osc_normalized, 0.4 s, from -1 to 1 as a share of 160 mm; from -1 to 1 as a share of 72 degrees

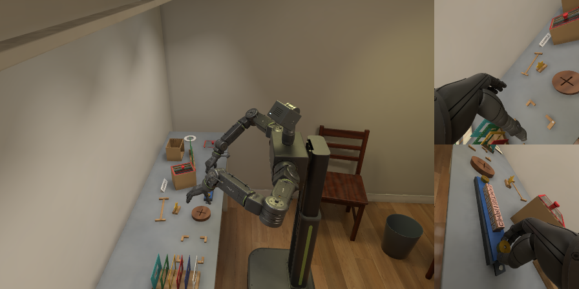R 489 -260 896, 0 0 -100, 71 70 0, 19, tips 12 24 104, 20 56 105, 5 55 105, -9 36 47, -18 35 43. L 482 290 1128, 0 0 -100, -98 20 0, 81, tips 13 10 103, 18 -89 104, 3 -90 105, -11 -90 102, -24 -88 86. Base. Camera 278 1374 2079, 9 -86 -50, -100 -9 -2

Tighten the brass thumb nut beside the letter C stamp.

[0.003, -0.003, 0.000, -0.002, -0.002, -0.130, 0.89, 0.003, -0.005, 0.006, -0.001, 0.006, 0.001, 0.001, 0.007, 0.001, 0.000, 0.000, 0.000, 0.000, 0.000, 0.000, 0.000, 0.000, 0.000, 0.000, 0.000, 0.000, -1.00, 0.000, 0.000, 0.000, 0.000, 0.000, 0.000, 0.000, 0.000, 0.000, 0.000, 0.000, 0.000, 0.000, 0.000, 0.000, 0.000, 0.000, 0.000]
